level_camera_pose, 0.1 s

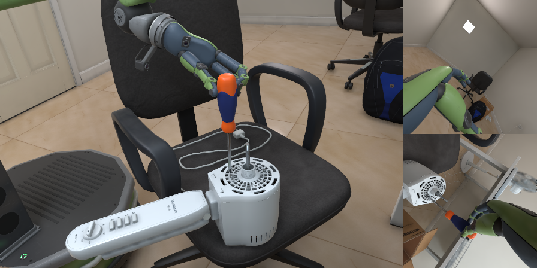R -3 207 504, 24 19 -95, 91 30 28, 23, tips 26 47 146, 24 87 145, 6 83 146. L -294 -27 1281, 96 27 -11, -15 12 -98, 118, tips 15 27 141, 23 -110 144, 6 -110 144. Camera 987, -5 52 86, 100 10 0
R499552376524519405591530528023t500500500i500500500m500500500 L427493570596527489485512402118t500500500i500500500m500500500

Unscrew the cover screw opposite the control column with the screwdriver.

R499552376524518405591530528008t501541485i499477497m500483496 L426493570
